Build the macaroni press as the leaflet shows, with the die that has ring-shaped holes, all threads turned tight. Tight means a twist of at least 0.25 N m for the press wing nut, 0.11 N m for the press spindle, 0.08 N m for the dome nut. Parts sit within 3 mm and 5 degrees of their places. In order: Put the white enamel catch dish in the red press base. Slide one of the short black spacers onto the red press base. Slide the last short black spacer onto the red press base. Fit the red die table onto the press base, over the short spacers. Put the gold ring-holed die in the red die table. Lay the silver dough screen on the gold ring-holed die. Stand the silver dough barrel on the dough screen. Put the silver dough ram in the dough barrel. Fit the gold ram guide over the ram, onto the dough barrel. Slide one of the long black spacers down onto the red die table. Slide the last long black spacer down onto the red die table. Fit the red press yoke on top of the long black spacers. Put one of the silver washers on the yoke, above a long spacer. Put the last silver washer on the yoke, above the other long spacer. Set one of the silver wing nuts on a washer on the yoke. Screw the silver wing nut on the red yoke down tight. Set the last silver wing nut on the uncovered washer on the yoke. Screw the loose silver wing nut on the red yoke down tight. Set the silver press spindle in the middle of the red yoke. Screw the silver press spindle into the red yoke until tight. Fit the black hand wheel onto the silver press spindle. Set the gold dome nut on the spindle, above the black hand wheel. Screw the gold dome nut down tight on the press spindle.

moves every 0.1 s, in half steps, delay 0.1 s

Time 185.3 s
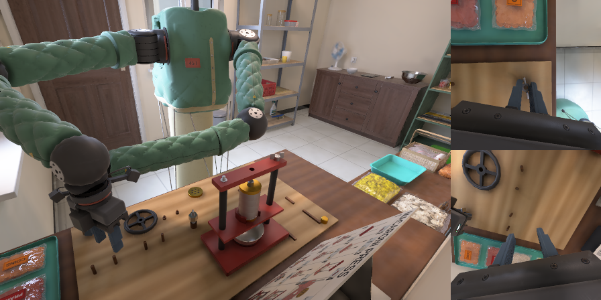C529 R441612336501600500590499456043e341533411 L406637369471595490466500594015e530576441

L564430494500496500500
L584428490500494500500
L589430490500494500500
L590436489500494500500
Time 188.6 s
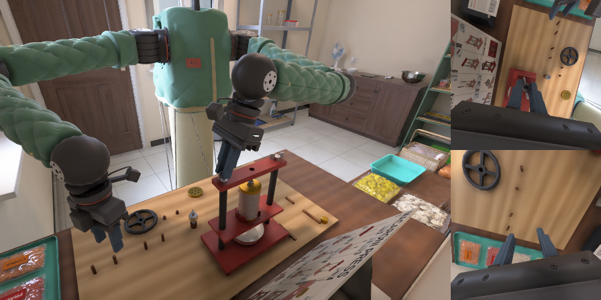C529 R442612336501600500590500456043e341533411 L504578355474595483444500583015e603548456

hold
hold
L501500502
L501502502
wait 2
L499502503500500500518
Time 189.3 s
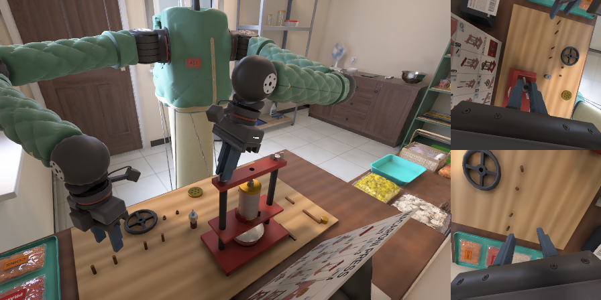C529 R442612336501600500590499456043e341533411 L504578355474595483444500583015e603548456

hold
hold
hold
L502496504500498500500
L504494505505490493500
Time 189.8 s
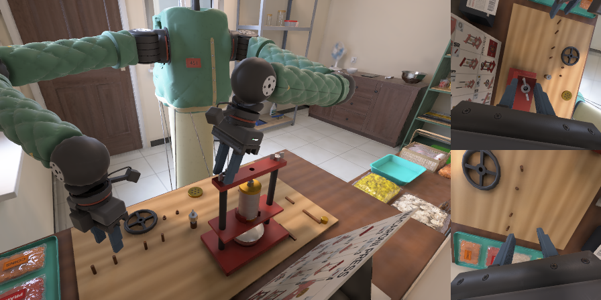C529 R442612336501600500590500456043e341533411 L503579355474595483444500583033e603548456

L504496505512480488500
L502496504514472484500
L504498503516470483500
L504496503514472484500
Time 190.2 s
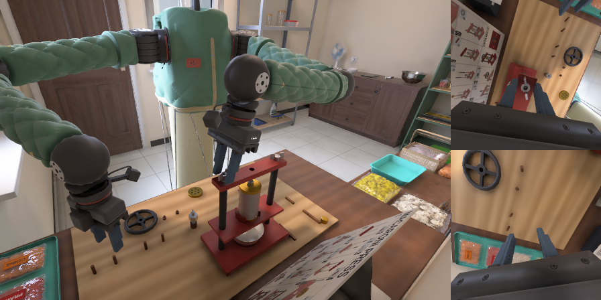C529 R441612336501600500590499456043e341533411 L504579355485598488432499573033e598543452

L503496505514474484500
L503496505515474486500
L503496505514478487500
L503496505507486492500
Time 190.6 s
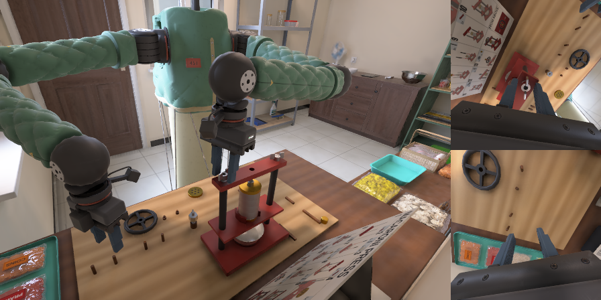C529 R442612336501600500590500456043e341533411 L504579356497600498419499559033e592540448

hold
hold
L502498504500500500467
L501498502
hold
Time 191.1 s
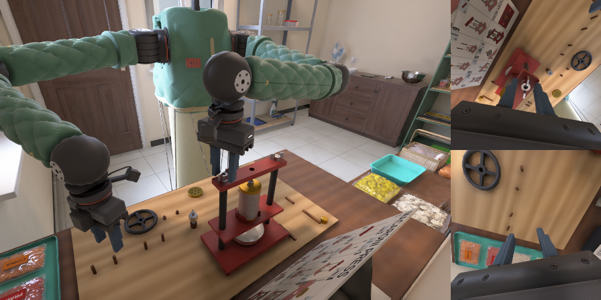C529 R442612336501600500590500456043e341533411 L504579356500600500417500555033e592539447

hold
hold
L502496504
hold
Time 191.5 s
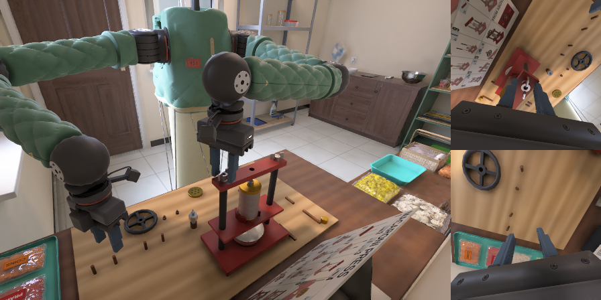C529 R441612336501600500590500456043e341533411 L504579356500600500417500556017e591539447

hold
hold
hold
L502496504500546500500e488494493
L502496504500592500500
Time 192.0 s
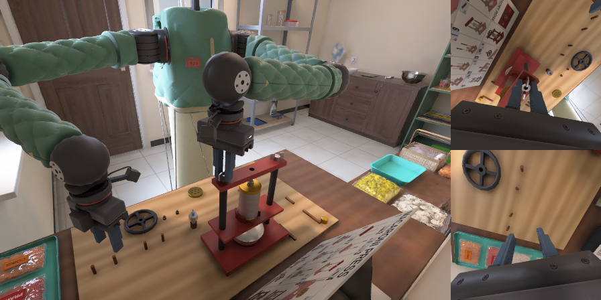C529 R442612336501600500590500456043e341533411 L504579356500600500424500565016e592538447

L502496504500610500500
L502496504500600500510e488496495
L502496504500562500500
L502496504500524500500
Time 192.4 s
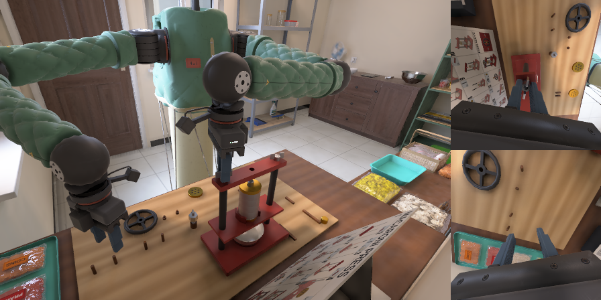C529 R442611336501600500590499456043e341533411 L504579356500600500480500598017e592536447

hold
hold
L499492503
L500486504500500500518
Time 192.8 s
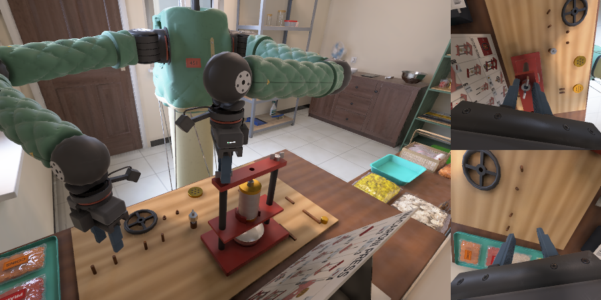C529 R442612336501600500590500456043e341533411 L504579356500600500482500598026e592536447

L495482512
L489484519500498500500
L482490513500494500500
L476496505500488500500
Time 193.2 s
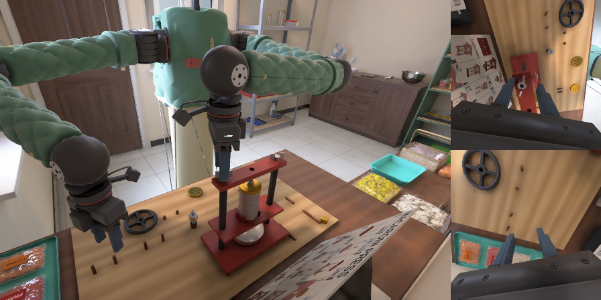C529 R442612336501600500590500456043e341533411 L502576358500600500480500598044e592535447

L474498506500486500500
L479498512500486500500
L485496520500486500500
L490496525500486500500
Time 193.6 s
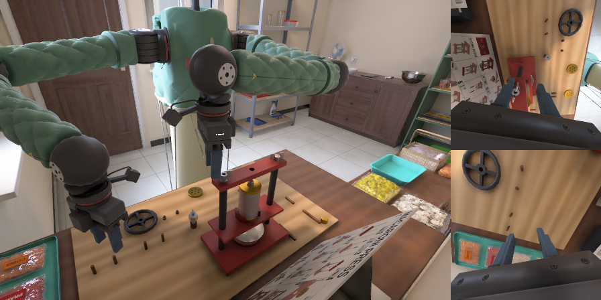C529 R441612336501600500590500456043e341533411 L497576359500600500470500595044e589536446

L493496526500486500500e495504498
L497496526500484500500
L505496524500484500500
L514496520500486500500
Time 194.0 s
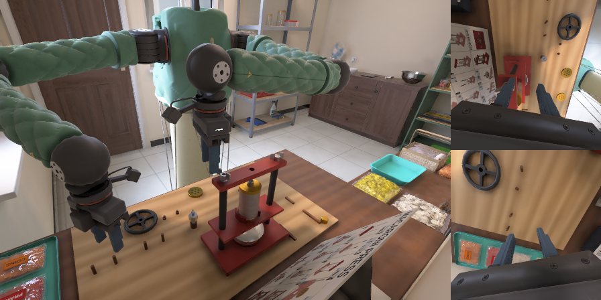C529 R442612336501600500590499456043e341533411 L496576364500600500460500592044e592536447

L519498515501486502500
L521498512501486502500
L522498514500484500500
L524496513500484500500
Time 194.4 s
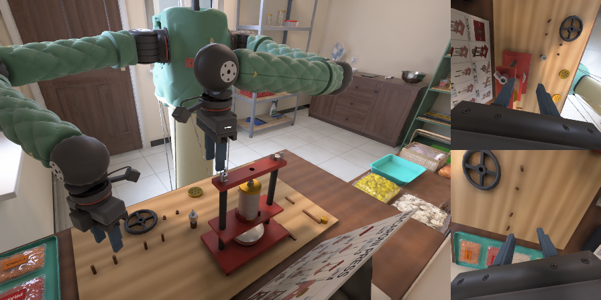C529 R441612336501600500590500456043e341533411 L500576366500600500451500587044e595538449

L522496505500486500500
L521498497500486500500
L518498487500484500500
L515498481500484500500
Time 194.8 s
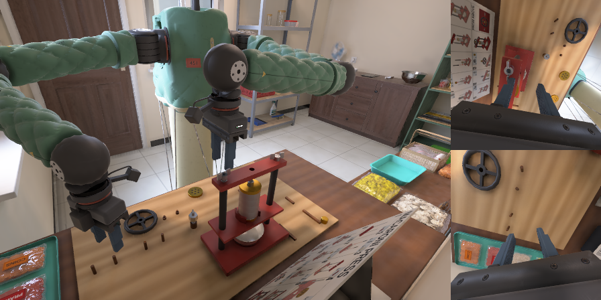C529 R441612336501600500590499456043e341533411 L504576365499600500441500581043e597538450

L511498481499486498500
L507498479499484498500
L498496479500484500500
L489496478500486500500
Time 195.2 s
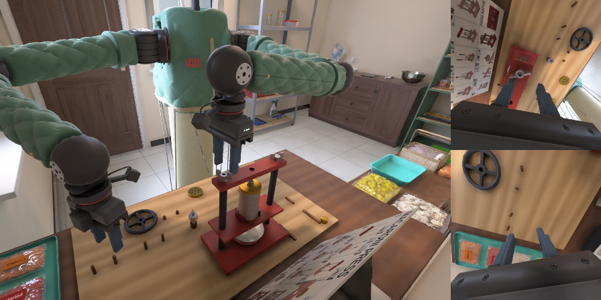C529 R442612336500600500590500456043e341533411 L505577361500600500433500574044e595538449

L482496482500486500500e464494480
L480496481497486499500e461498479
L480496481497486499500e462500481
L479498484498486501500
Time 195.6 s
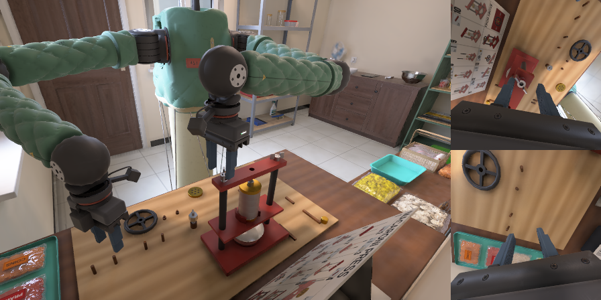C529 R442612336501600500590500456043e341533411 L501577356500600500425500567044e590537446

L480496490498486501500
L478496500500486500500
L477496507500486500500
L477496511500486500500
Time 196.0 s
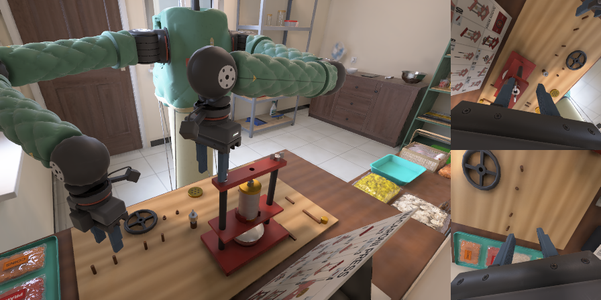C529 R442612336501600500590500456043e341533411 L497577355500600500419500558044e586537444

L479496517498486501500
L483496519498486501500
L493498521500484500500
L501498524500484500500
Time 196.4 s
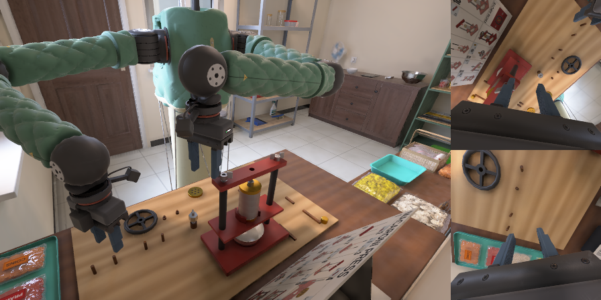C529 R441612336501600500590499456043e341533411 L493577358501600499413501549044e585538444

L508498525501486502500
L511496523501486502500
L511496523500484500500
L513496523500484500500
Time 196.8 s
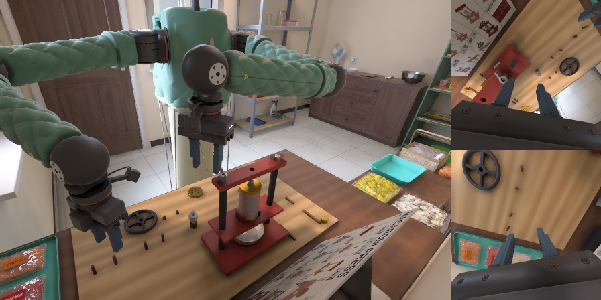C529 R442612336501600500590500456043e341533411 L495577362500600499408500539044e589539446

L515498517500486500500
L520498508500486500500
L525498501500484500500
L525498497502484499500
